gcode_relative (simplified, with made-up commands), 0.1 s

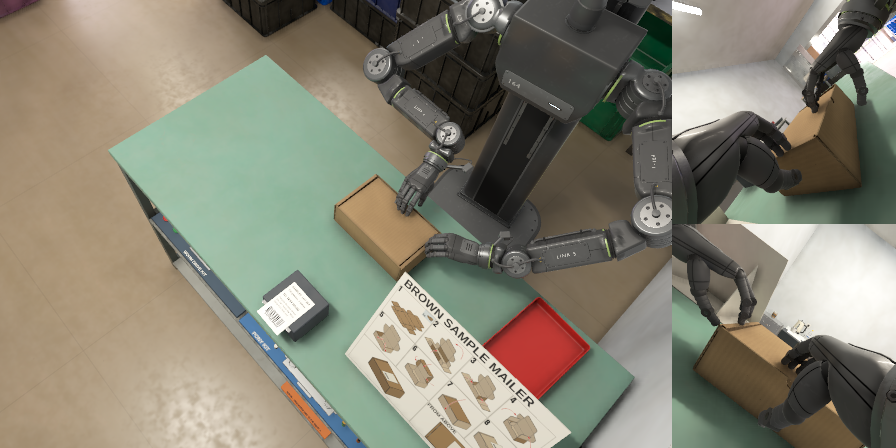R 482 -92 870, 48 10 -87, 88 -7 47, 65, tips 12 1 104, 17 77 105, 4 79 105, -10 78 102, -23 78 91. L 551 21 878, 20 -55 -81, -28 76 -59, 26, tips 13 -20 104, 17 -58 105, 3 -59 105, -11 -59 102, -23 -61 92. Base. Camera 1203 162 2084, -40 -27 -88, -63 78 4

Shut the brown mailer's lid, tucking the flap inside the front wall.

T1 G91 G1 X0.0 Y0.0 Z0.0 A0.0 B0.0 C0.0 S62.8
T2 G91 G1 X0.0 Y0.0 Z0.0 A0.0 B0.0 C0.0 S11.4
